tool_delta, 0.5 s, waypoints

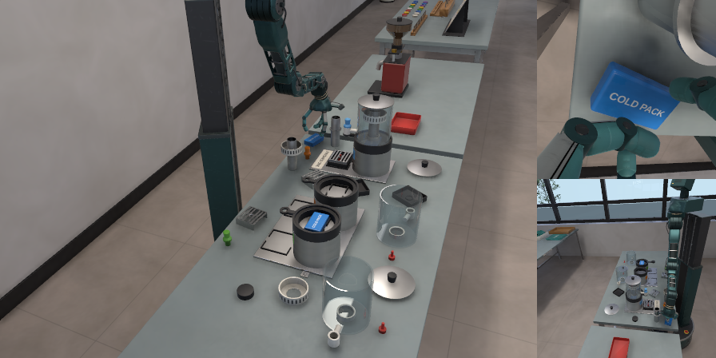R 171 955 1899, -16 97 -18, -64 -24 -73, 60, tips 0 19 127, 42 24 153, -42 24 153. Base. Camera 1008, -3 54 84, 100 5 0

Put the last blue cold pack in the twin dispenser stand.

R500500510500500502499t500500497i500499500m500499500 B500500501
